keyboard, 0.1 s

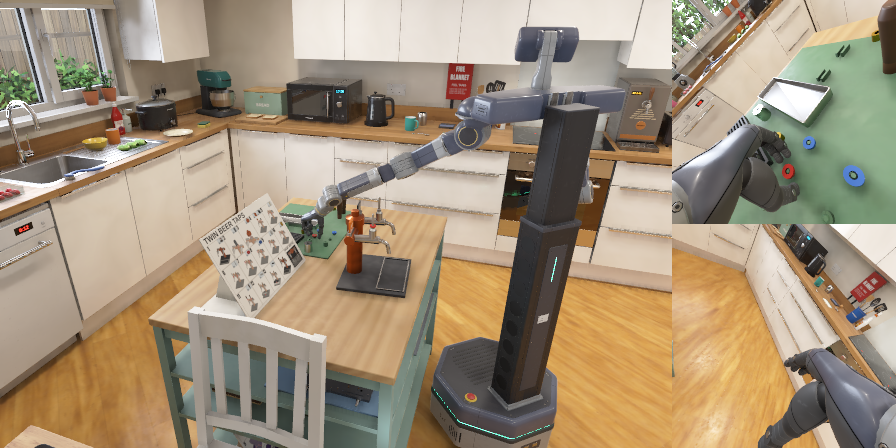R 950 621 1986, 0 100 0, -35 0 94, 96, tips 15 -12 123, 21 106 124, 4 106 125, -13 107 122, -28 104 102. L -95 852 1751, 0 100 0, 77 0 -64, 36, tips 15 -21 125, 24 -72 125, 6 -72 126, -10 -40 66, -21 -39 60. Base. Camera 877, 0 42 91, 100 0 0

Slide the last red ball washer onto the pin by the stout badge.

L> x9 thumb 0 -3 0 index 0 2 0 middle 0 3 0
